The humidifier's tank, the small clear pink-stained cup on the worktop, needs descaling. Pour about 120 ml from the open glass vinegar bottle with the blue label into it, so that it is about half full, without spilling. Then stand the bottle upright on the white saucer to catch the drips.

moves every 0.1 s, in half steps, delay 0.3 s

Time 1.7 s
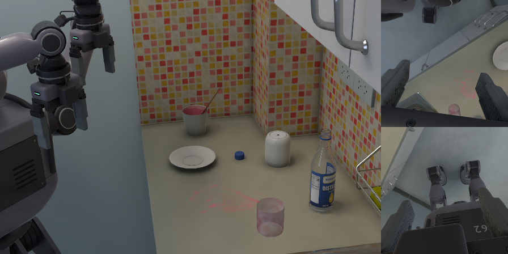C525 R426631518501600500439501421094e361595495 L434625587500600500561500579094e422604650

hold
L502502499498498501500
L506504499496496502500
L515510500495492504500
L525516498492486508500
L535520496489480509500
L542526495485474511500
L548528495481472512500
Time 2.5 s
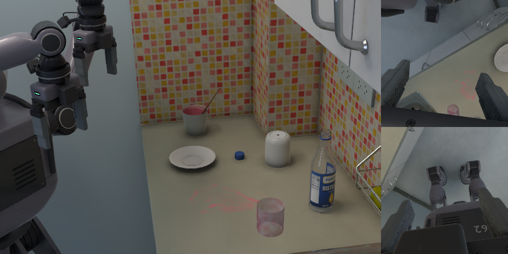C525 R426631518501600500439501421094e361595495 L436626587498600498557503582094e423605650

L550530494482470514500
L551530493482470514500
L551530493481470512500
L552528495481470512500
L552528495482470514500e518536516
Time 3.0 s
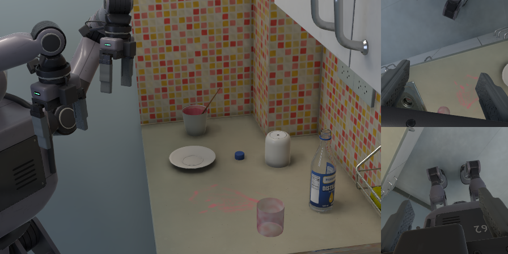C525 R426631518501600500439501421094e361595495 L448633585489598482534521592094e429613655

L553530493482470514500e515536515
L553530493481470512500
L554528494481470512500
L552528495481470512500
L553528493482470514500
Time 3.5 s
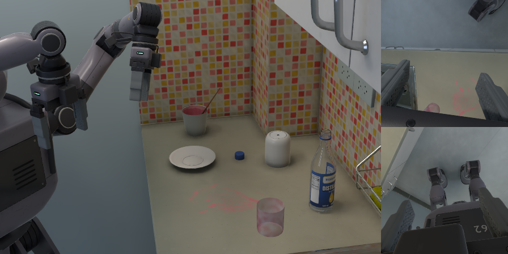C525 R426631518501600500439501421094e361595495 L462641584485591461504540592094e435623659

L553528493482470514500
L554528494481470512500
L554528494481470512500e512544508
L556528494482470514500
L556528494484470513500
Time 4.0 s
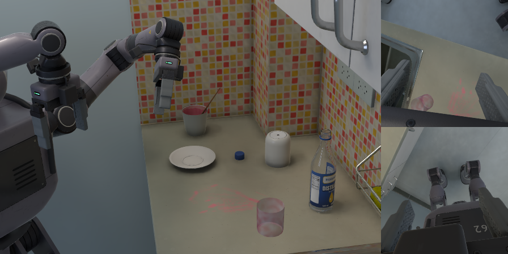C525 R426631518501600500439501421094e361595495 L476648582488581443474553581094e440635662

L556526494481470512500
L557526495481470512500
L555526496481470512500
L557528495484470513500
L558526497482470514500
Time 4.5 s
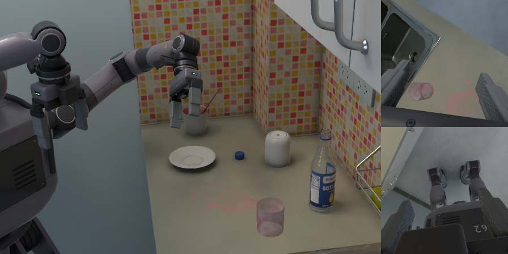C525 R426631518501600500439501421094e361595495 L491655581497568427447561559094e443645664

L558528497482470514500
L558526497481468512500
L558528497481468512500
L558528497481470512500
L558528499482470514500
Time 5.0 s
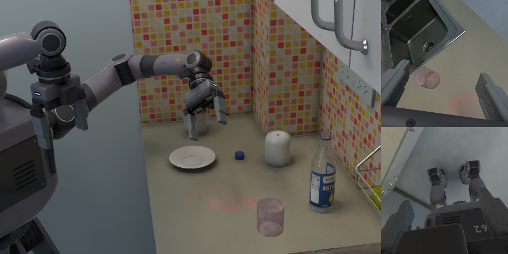C525 R426631518501600500439501421094e361595495 L506662580510556418427560532094e443647664

L558528497482470514500
L558528499482470514500
L558526499481470512500
L558528499481470512500
L556528500482470514500
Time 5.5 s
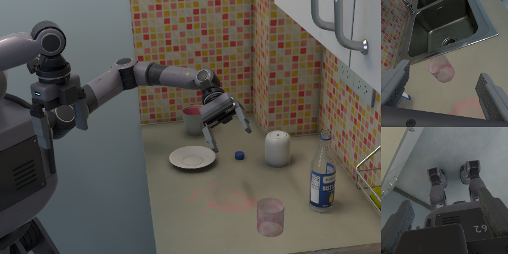C525 R426631518501600500439501421094e361595495 L522670580528544414415553499094e445650663

L557528502482468514500
L559528501482468514500
L559530501482470514500
L559530501482470514500
L557528502481468512500
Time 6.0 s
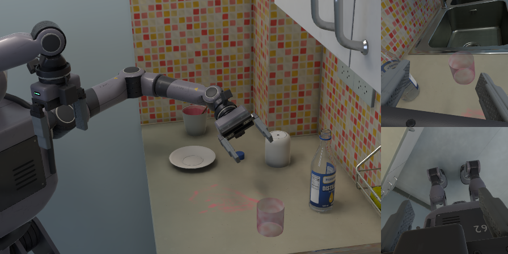C525 R426631518501600500439501421094e361595495 L537677580546534418414539467094e449656661

L557528502481468512500
L557530502484470513500
L558528504484470513500
L556528504482470514500
L549526503483472511500
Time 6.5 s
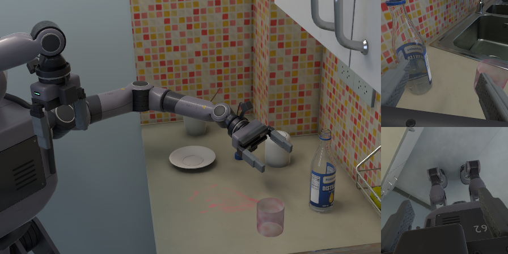C525 R426631518501600500439501421094e361595495 L553685580564527428423520439094e455666655

L540522503487478510500
L529514503492484508500
L520508502493488505500
L512504502
hold
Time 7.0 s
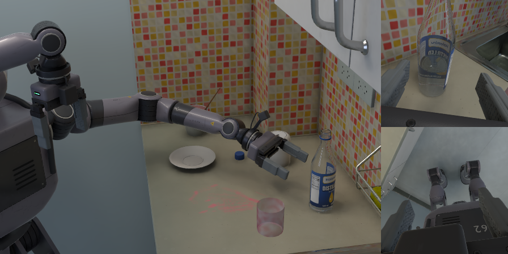C525 R426631518501600500439501421094e361595495 L565691581576526440437504422094e460672648

hold
hold
L507504497
L518508490
L533512481
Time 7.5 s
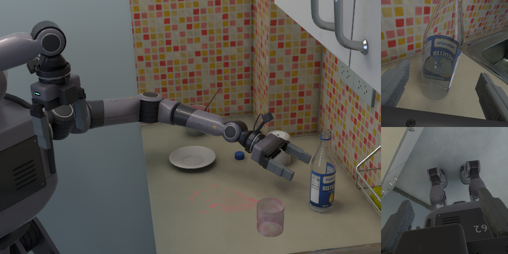C525 R426631518501600500439501421094e361595495 L568692581578526443441500419094e462672646

L546514474
L552518469
L554522468
L548518469
L536514472
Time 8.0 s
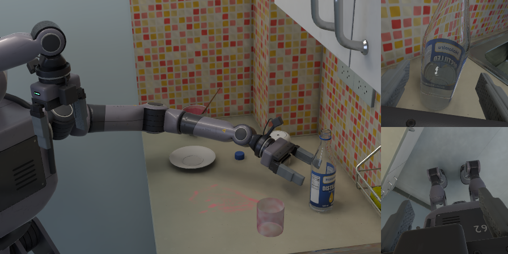C525 R426631518501600500439501421094e361595495 L575694578578526443441500419094e466677637

L524508481500500500500
L515506489
hold
hold
L501500502
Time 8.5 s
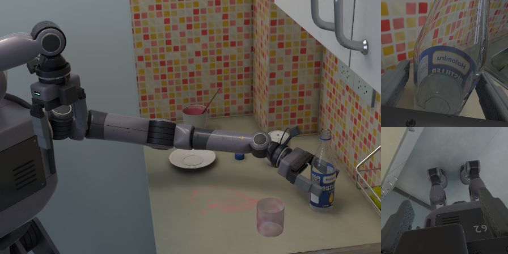C525 R426631518501600500439501421094e361595495 L586699571578526443441500419094e472680616

hold
hold
L500498500500500500460
L500500500500500500460
L500500500500500500460
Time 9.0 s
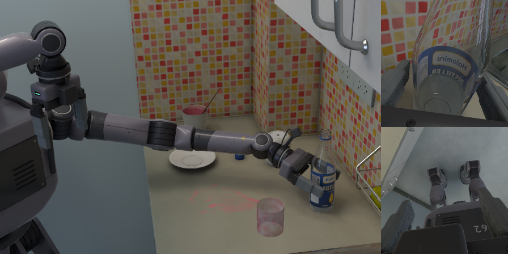C525 R426631518501600500439501421094e361595495 L586699571578526443441500419094e473680613

hold
L500500500500500500460
L499500498500500500490
L499500498500500500490
L499494498502502499490
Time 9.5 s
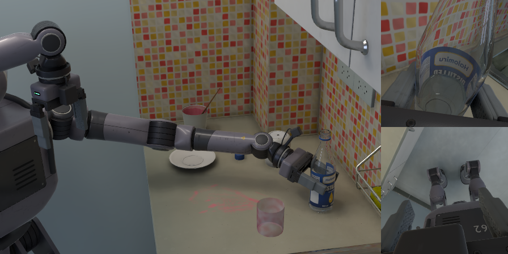C525 R426631518501600500439501421094e361595495 L587699571578526443441500419068e473680613

L499486498504502498500
L498476501507504495500
L496466502511506489500
L493466499516510487500
L490468498519512483500
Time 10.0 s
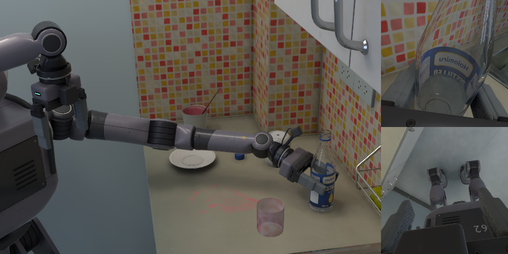C525 R427631518501600500439501421094e361595495 L586698570578526443441502420068e473679614

L488474498523514482500
L487486499526516480500
L486490497526516480500
L486492497526516478500
L486492497526516478500
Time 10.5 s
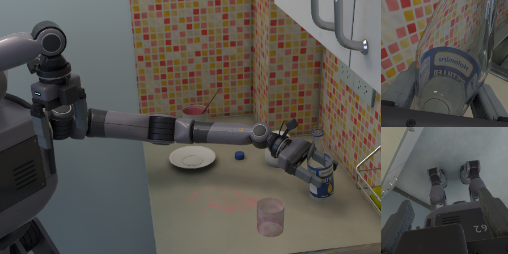C525 R426631518501600500439501421094e361595495 L584691570575526440434524429068e472678618

L484492498526516480500
L484492498526516480500
L486492497526516480500
L487494499524514481500
L487494499524514479500
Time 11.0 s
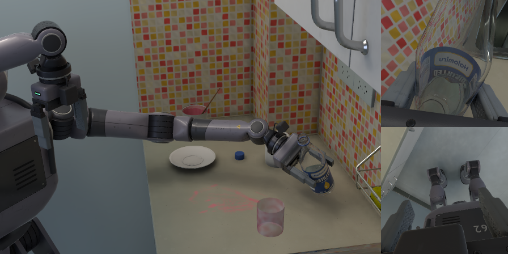C525 R426631518501600500439501421094e361595495 L580690569571528436433552448068e472678621

L487498499526514478500
L488500498526512480500
L491508499524508481500
L494512501524506479500
L496518502524506479500
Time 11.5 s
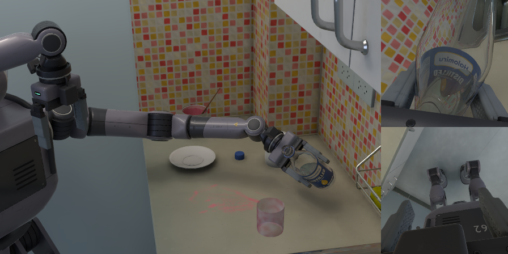C525 R426631518501600500439501421094e361595495 L577690569568531434439574472068e471678624

L498518501523504482500
L498520501523502482500
L498518501520502481500
L497516503517502484500
L499512503514502487500
